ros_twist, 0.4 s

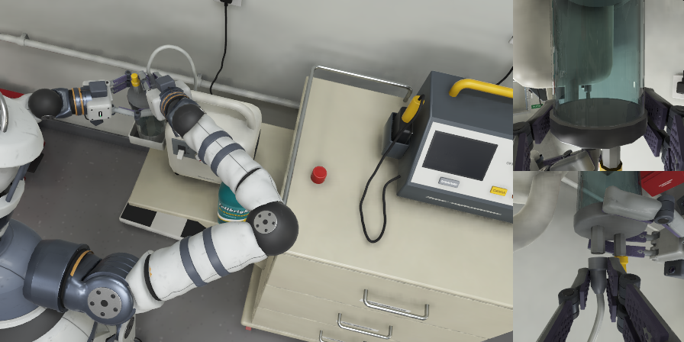R 485 -123 311, 67 61 -43, -67 74 1, 19. L 493 -106 242, 51 -84 -17, 86 52 0, 87. Camera -163 -435 1132, 50 3 -86, 21 -97 9

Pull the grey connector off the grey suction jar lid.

right_twist: {linear: {x: 0.030, y: 0.002, z: 0.039}, angular: {x: 0.01, y: -0.03, z: -0.29}}
right_gripper: {position: 0.000}
left_twist: {linear: {x: 0.000, y: 0.000, z: -0.001}, angular: {x: -0.01, y: 0.00, z: 0.00}}
left_gripper: {position: 0.104}
